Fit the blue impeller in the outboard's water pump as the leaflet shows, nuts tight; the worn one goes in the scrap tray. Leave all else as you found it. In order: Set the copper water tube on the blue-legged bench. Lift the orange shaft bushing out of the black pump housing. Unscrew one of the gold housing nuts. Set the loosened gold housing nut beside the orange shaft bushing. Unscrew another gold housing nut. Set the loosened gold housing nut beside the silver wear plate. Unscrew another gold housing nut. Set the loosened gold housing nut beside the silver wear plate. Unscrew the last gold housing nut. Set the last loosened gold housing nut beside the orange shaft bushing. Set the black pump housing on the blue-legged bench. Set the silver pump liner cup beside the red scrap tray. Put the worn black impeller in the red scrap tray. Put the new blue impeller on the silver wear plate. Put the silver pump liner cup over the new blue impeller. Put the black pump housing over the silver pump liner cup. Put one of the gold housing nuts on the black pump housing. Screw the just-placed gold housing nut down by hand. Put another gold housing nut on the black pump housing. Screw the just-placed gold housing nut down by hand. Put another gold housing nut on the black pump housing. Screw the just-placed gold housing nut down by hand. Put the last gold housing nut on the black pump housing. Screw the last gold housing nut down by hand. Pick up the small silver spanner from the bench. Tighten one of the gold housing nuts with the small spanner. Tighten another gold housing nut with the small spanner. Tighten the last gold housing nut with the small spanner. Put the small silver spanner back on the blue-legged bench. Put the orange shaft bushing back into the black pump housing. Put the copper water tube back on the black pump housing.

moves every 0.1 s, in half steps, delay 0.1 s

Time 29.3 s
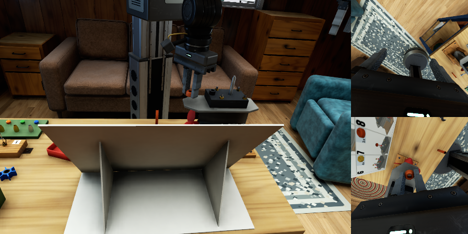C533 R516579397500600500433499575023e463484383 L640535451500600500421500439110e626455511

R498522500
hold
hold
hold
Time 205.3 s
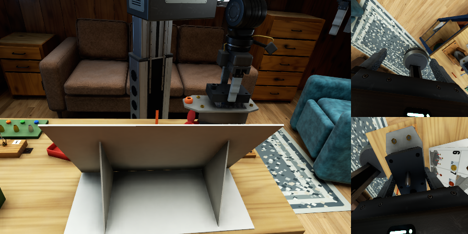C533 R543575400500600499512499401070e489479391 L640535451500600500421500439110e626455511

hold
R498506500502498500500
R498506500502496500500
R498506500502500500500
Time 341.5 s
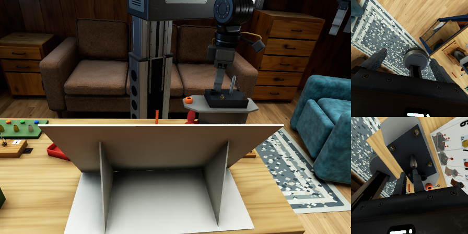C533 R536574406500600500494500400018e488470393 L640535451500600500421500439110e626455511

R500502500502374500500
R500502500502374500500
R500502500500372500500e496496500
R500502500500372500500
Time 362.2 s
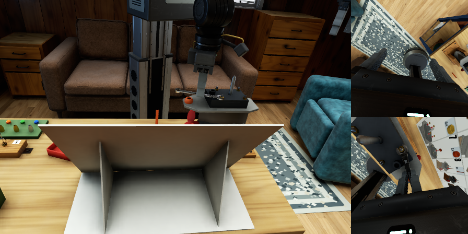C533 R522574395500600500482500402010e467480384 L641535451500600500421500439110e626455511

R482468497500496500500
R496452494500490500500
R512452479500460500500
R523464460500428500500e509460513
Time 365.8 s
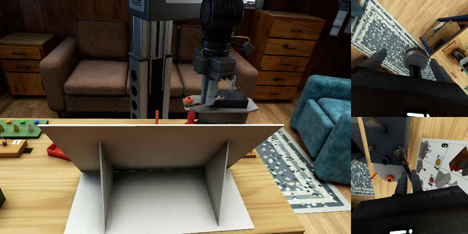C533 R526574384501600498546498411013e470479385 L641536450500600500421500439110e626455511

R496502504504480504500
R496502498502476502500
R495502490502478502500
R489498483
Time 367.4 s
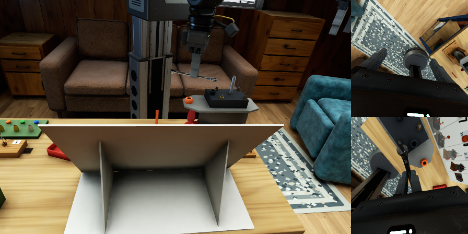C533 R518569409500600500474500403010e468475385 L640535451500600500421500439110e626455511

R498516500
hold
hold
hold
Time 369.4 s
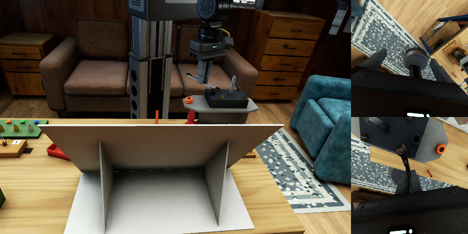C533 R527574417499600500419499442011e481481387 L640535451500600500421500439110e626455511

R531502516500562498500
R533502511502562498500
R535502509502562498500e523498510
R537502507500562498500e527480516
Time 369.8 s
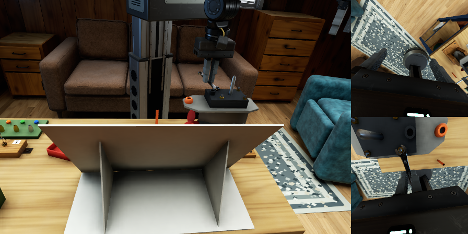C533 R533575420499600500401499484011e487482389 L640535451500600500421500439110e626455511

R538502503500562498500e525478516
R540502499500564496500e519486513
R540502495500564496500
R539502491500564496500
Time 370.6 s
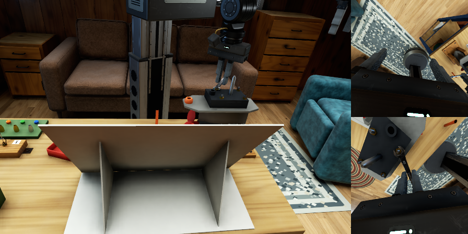C533 R543575419498600501420498560013e495483393 L640535451500600500421500439110e626455511

hold
hold
hold
R510502495498494496500
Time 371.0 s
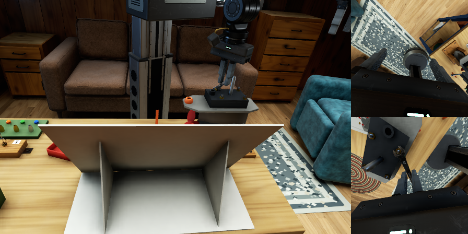C533 R544575418498600501423498564013e495483393 L640535451500600500421500439110e626455511

R506502498498484496500
R502502506500478496500
R501500512500480496500
R504496522500486498500
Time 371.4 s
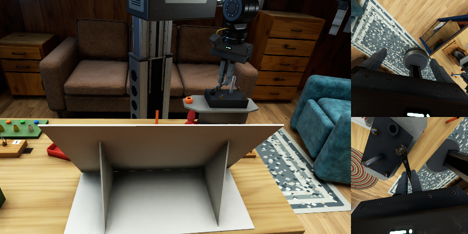C533 R544575419500600500416500554011e495483393 L640535451500600500421500439110e626455511

R506488528
R510464525e505456514
R511442507e497426518
R521424490e496416524
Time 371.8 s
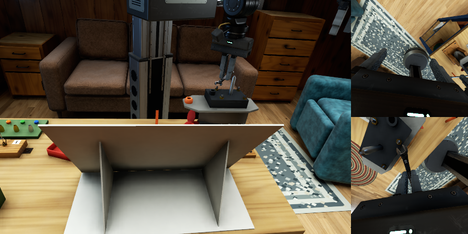C533 R545568422500600500414500552010e496476395 L641535451500600500421500439110e626455511

R536422477e502430526
R559440463e518456529
R573472458e537482531
R569526463e546518525
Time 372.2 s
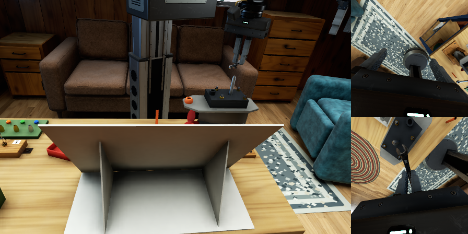C533 R555556416500600500414500552010e500467401 L640535451500600500421500439110e626455511

R552566472
R529578482
R513566489
R502538496
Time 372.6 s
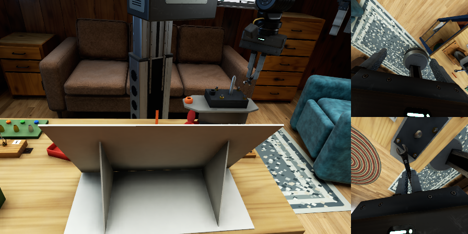C533 R563567412499600500414499552010e506474402 L641535451500600500421500439110e626455511

R498516500
hold
hold
hold
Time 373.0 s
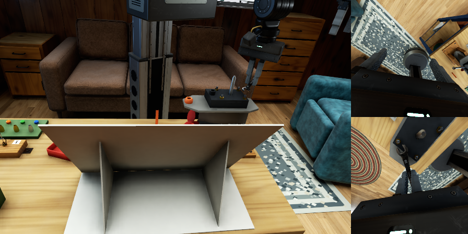C533 R563570412500600500414500552010e507478402 L640535451500600500421500439110e626455511

R500512500500498500500
R498522500500496500500
R498526496
R497520490
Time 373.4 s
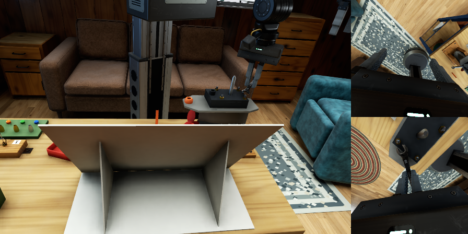C533 R562573412500600500413500550010e507480402 L640535451500600500421500439110e626455511

R495512482
R494506478500504500500
R504502478500520500500
R515502481500540500500
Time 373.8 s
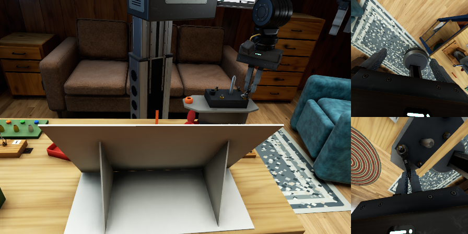C533 R562575408500600500416500555010e507481401 L640535451500600500421500439110e626455511

R521502482500554500500
R523502480500560500500
R520502476500562500500e511506507
R518502475498562498500
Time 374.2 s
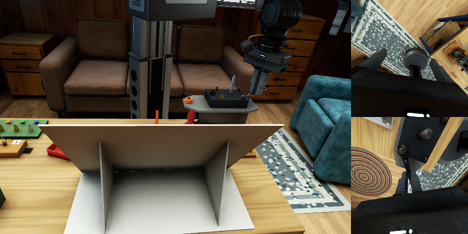C533 R566575404499600501443499582010e509484402 L640535451500600500421500439110e626455511

R516502473498560498500
R514502471498562500500
R510502469500562500500
R507502467498564498500e504496504
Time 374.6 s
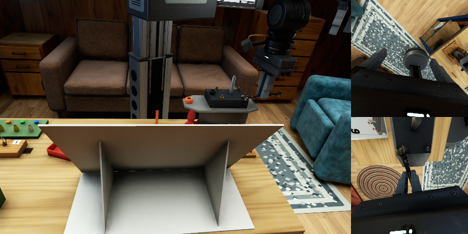C533 R569575399499600501480499598011e511487403 L640535451500600500421500439110e626455511

R503502466498564498500e500490502
R501502464498564500500
R497502462498564500500
R493502462498564500500e496498496
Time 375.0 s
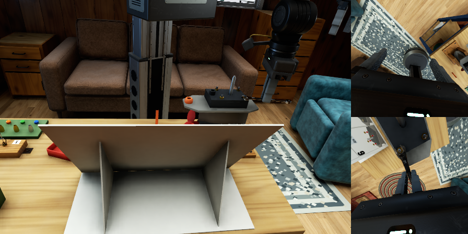C533 R569574393500600501522499598012e512488403 L640535452500600500421500439110e626455511

R489502461498564500500e489492493
R485502461498564500500
R479502462496564500500e489496491
R477502464496562502500e481490487
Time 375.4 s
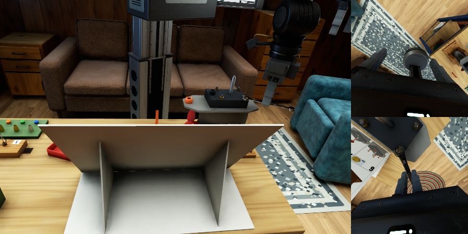C533 R568574389501600502555498583013e511488402 L641535452500600500421500439110e626455511

R473502466496560502500
R471502468498554502500
R476502474498538502500
hold
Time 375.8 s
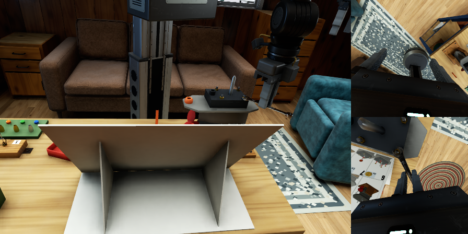C533 R565574385502600502582498557014e507489399 L641535452500600500421500439110e626455511

R485504485
R483504485
R485504485
R487504489496498504500
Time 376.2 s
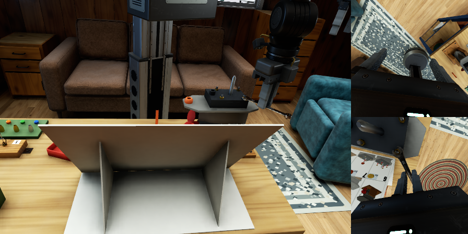C533 R565574385502600502583498556014e507489399 L641535452500600500421500439110e626455511

R491504493496488502500
R498504494496478502500
R506504498498472502500
R514500495498478502500
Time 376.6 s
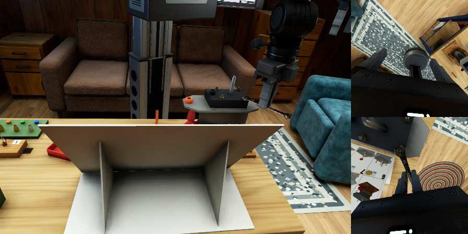C533 R565574385501600501575499567011e508489401 L640535451500600500421500439110e626455511

R521496490
R525476488498496498500 L502502502
R521450488
R500426494498502498500e480428500
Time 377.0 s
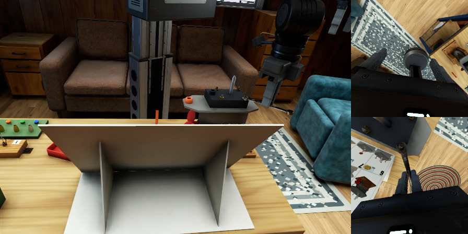C533 R567570384500600500571500570011e512487404 L640535451500600500421500439110e626455511

R466414503500506498500e450412480
R428424508500510500500e417410464 L498502502
R400446510500512500500e398430454 L494500500
R388480511502514500500e390456450 L494500496
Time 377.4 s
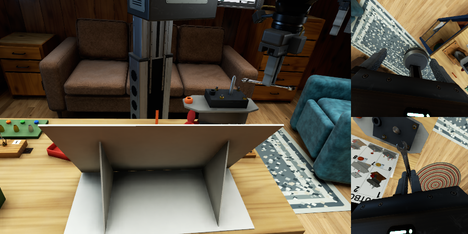C533 R557555385500600499576500565010e498471398 L641535452500600500421500439110e626455512

R390514510502516500500e392490448 L498502496
R394540510502516502500e400512454
R397548512502516502500
R395550512500514502500
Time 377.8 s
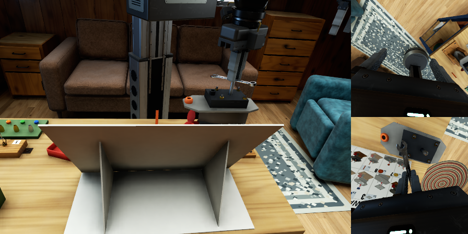C533 R536560387500600500583500556010e477472389 L640535451500600500421500439110e626455511

R393548512500514500500
R393550512500516500500
R397554512502516500500
R405562511502514502500e414564481
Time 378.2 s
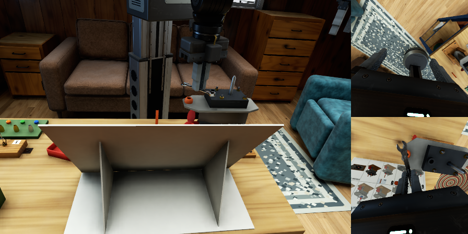C533 R515570389501600500588499547010e459479383 L640535451500600500421500439110e626455511

R412572509500514502500e410606481
R418578508500512500500e413620491
R418584506500512500500
R418582508500512500500
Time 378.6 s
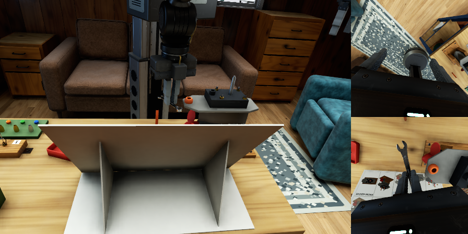C533 R498584391500600500592500540010e441500381 L640535451500600500421500439110e626455511

R419584510500512500500
R421582510500512500500e431538515
R422582508500512500500e433530517
R420584508500512500500
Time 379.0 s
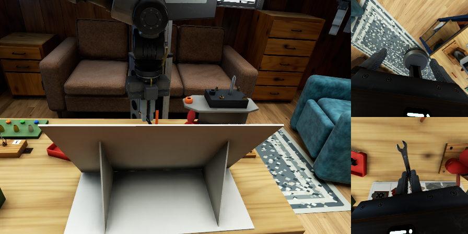C533 R482601393500600500595500532010e428509384 L640535451500600500421500439110e626455511

R420584508500512500500
R432582507500510500500
R450584506500508500500
R474572502
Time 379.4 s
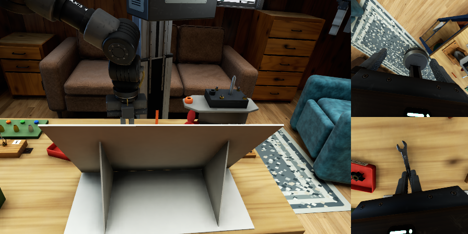C533 R469617394500600501597500525010e418517388 L640535451500600500421500439110e626455511

R490552501
R498532500498500500516
hold
hold
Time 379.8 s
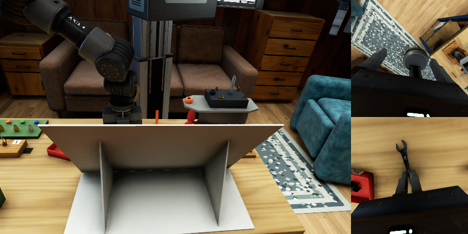C533 R468624394500600500597500524011e418520389 L640535451500600500421500439110e626455511

hold
hold
hold
hold
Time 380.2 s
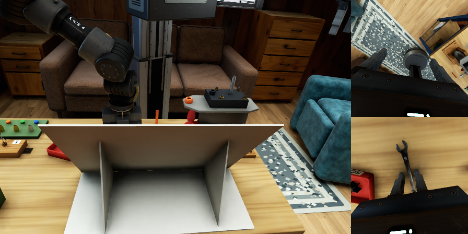C533 R467624395500600500597500524026e418520389 L640535451500600500421500439110e626455511

hold
R502504500
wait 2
R506476500500498500512
R514446501500494500500
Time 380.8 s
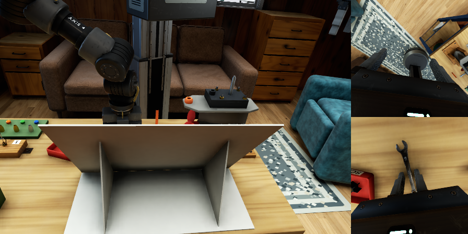C533 R467624395500600500597500524026e418520389 L640535451500600500421500439110e626455511

R536418501500480500500e513454485
R558408503500464500500e540448477
R577404504500452500500e562446473
R581406504500448500500e572440474
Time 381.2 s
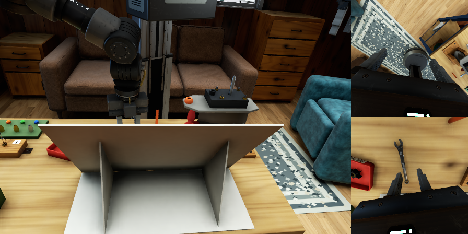C533 R476608395501600500591500540038e424511385 L640535451500600500421500439110e626455511

R583408506500448502500e580424476 Le498496502
R583408506500450502500e589404479
R583408506500450502500e587394487
R581410506500448500500e582398500
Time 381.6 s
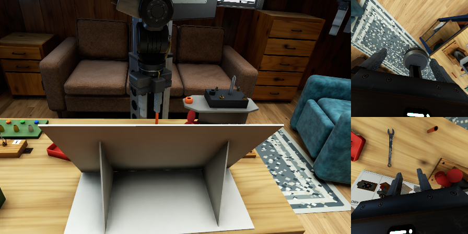C533 R490591396500600500575500567038e436500382 L640535451500600500421500439110e626455511

R589418505502444500500e583416506
R591434505502444500500e583436510
R583462504500450500500
R565484505500460500500
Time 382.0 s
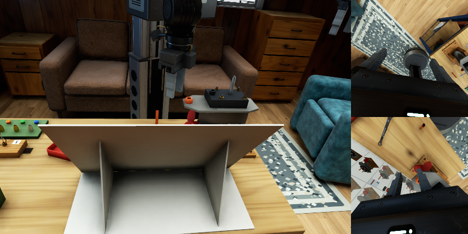C533 R509573397500600500541500591038e457482382 L640535451500600500421500439110e626455511

R538498503500476500500
hold
hold
hold
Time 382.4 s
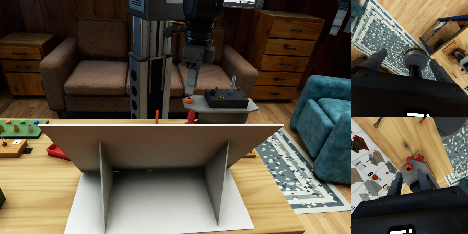C533 R516572397500600500527500596038e462481383 L641535451500600500421500439110e626455511

hold
R498526498
R496548498
R496552498
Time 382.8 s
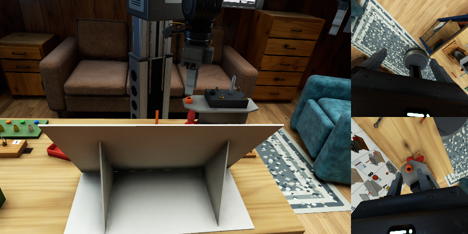C533 R516575397500600500527500596038e462485382 L640535451500600500421500439110e626455511

R498538498
R500520500
R500510502
hold
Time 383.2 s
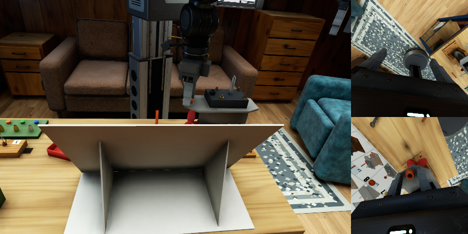C533 R515581397500600500528500596038e462488382 L640535451500600500421500439110e626455511

R500502500500500500462
hold
hold
hold
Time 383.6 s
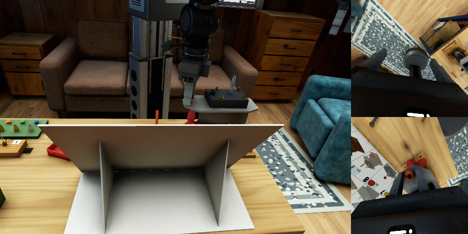C533 R515582397500600500528500596023e462488382 L640535451500600500421500439110e626455511

hold
hold
R504472502
R512442501
R535422505e525424518
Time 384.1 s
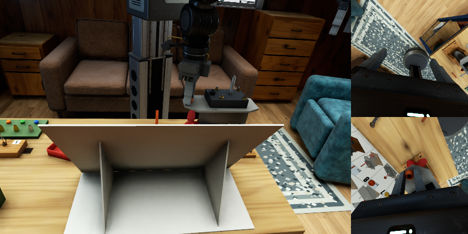C533 R515580397500600500528500596022e462487382 L640535451500600500421500439110e626455511

R555422510e548416526
R575422512e565422533
R585430513e569444533
R591444513e573456534
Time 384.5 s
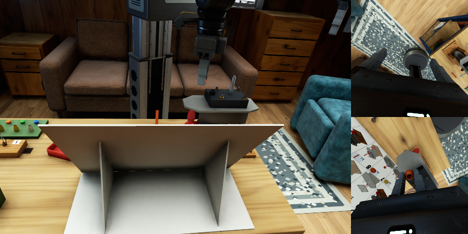C533 R527562398500600500528500596022e473471388 L640535451500600500421500439110e626455511

R591458513e579460540
R573492510e569472537
R551518506e550492524
R524524502
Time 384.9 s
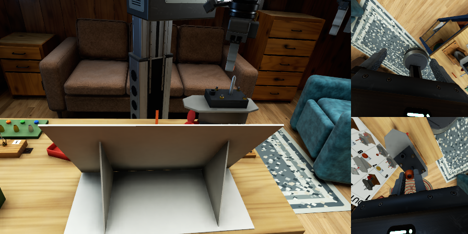C533 R542556400500600500528500596022e485466393 L640535451500600500421500439110e626455511

hold
hold
R498502500
hold
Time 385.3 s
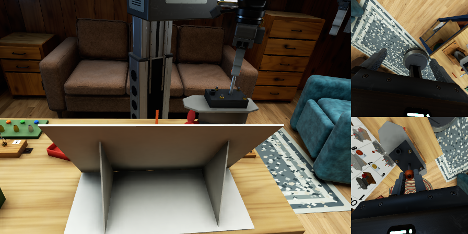C533 R545558400500600500528500596022e488468394 L640535451500600500421500439110e626455511

R502508502
R500516502
R498530500
R498544500
